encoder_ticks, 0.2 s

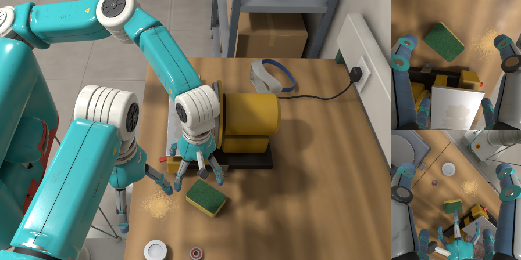R joints 107 58 -70 108 117 -98 -14, 382 -157 1158, 0 0 -100, 0 100 0, 126, tips 0 -73 123, 72 0 123, 0 72 123, -72 0 123. L joints 110 17 -96 61 -63 79 -66, 508 -16 1020, 0 0 -100, -59 -81 0, 125, tips 0 70 123, 70 0 123, 0 -69 123, -69 0 123. Torso joints 450. Camera 493 -471 1725, 2 63 -78, 100 -1 2
3266,2710,1254,3279,3382,937,1888,126,0,-73,123,72,0,123,0,72,123,-72,0,123,3294,2247,959,2739,1332,2948,1296,125,0,70,123,70,0,123,0,-69,123,-69,0,123,450

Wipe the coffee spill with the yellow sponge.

done
